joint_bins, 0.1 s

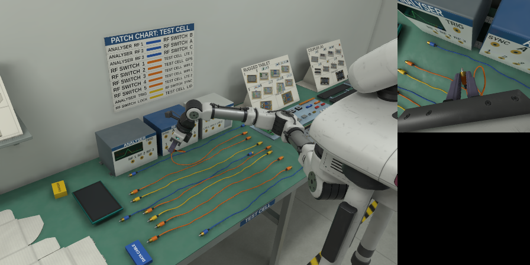R joints 36 87 -82 91 80 -74 19, 864 145 901, 34 26 -90, 59 -80 0, 13. Torso joints 587. Base. Camera -65 755 1666, 66 -54 -52, -62 -78 2

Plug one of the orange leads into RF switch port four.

133 128 128 131 123 126 140 0 130 128 128 128
